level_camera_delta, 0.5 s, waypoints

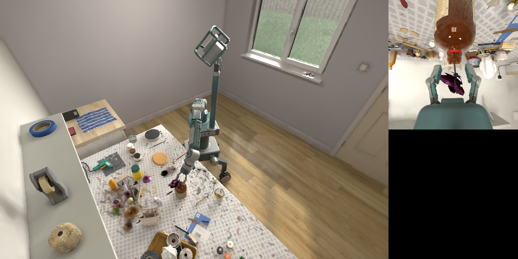R -99 1052 693, -44 75 -49, 78 5 -62, 45. Base. Camera 1210, 0 65 76, 100 0 0

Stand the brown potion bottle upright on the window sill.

R491528495467500521500 B500500500
